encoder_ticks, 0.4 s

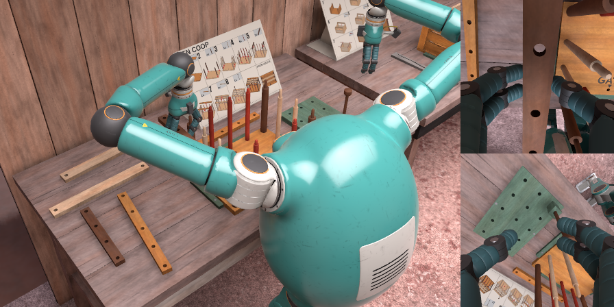R joints 86 111 -60 112 114 -99 -116, 327 -435 325, 0 1 -100, -79 62 0, 41, tips 0 -30 145, 12 28 147, -12 29 146. L joints 106 71 -81 113 -73 87 -20, 411 197 255, 1 2 -100, 10 -100 -2, 24, tips 0 21 145, 12 -20 146, -12 -20 146. Torso joints 480. Base. Camera -633 702 1179, 64 -41 -65, -54 -84 -1
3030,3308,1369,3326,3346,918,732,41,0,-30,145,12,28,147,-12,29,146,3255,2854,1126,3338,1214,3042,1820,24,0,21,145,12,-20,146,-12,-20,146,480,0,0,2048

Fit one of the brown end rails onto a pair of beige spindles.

3030,3308,1369,3326,3346,919,731,41,0,-30,145,12,29,147,-12,29,146,3345,2695,1147,3248,1276,3083,1916,9,0,-3,135,12,-1,140,-12,-1,140,481,0,0,2048
